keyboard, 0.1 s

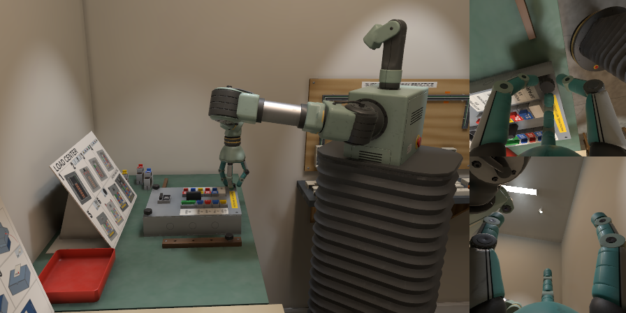R 457 259 1546, -8 -99 -13, -47 -7 88, 142, tips 0 -82 147, 71 41 147, -71 41 147. L -4 519 1391, 0 100 0, 95 0 32, 33, tips 0 24 146, 20 -14 146, -22 -10 146. Base. Camera 604, 0 29 96, 100 -1 0

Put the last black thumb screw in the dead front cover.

L> r1 z3 thumb 0 1 0 index 1 1 0
